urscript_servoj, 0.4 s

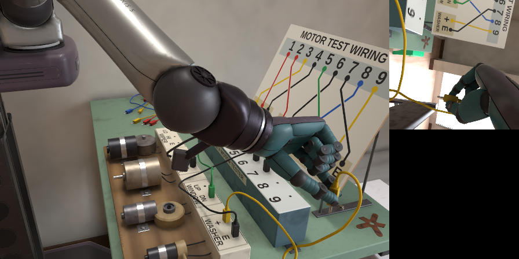R joints 81 69 22 57 -124 -44 7, 448 -632 215, 50 -62 -60, 78 62 0, 0, tips 15 37 123, 17 57 125, 7 45 63, -10 43 56, -22 42 51. Torso joints 800. Base. Camera 148 -930 489, 30 85 -43, 94 -33 0
servoj([1.4162, 1.2065, 0.3824, 0.9935, -2.1587, -0.7670, 0.1175])
rq_move(255)
set_thumb([0.015, 0.037, 0.123])
set_index([0.017, 0.057, 0.125])
set_middle([0.007, 0.045, 0.063])
set_ring([-0.010, 0.043, 0.056])
set_little([-0.022, 0.042, 0.051])
set_torso([0.800])
set_base([0.000, 0.000, 0.0000])

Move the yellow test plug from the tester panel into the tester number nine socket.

servoj([1.4170, 1.2146, 0.4881, 1.1925, -2.0995, -0.6575, -0.0996])
set_thumb([0.020, 0.067, 0.109])
set_index([0.022, 0.027, 0.108])
set_ring([-0.011, 0.043, 0.056])
set_little([-0.021, 0.041, 0.051])
set_torso([0.799])
set_base([0.000, 0.000, -0.0005])
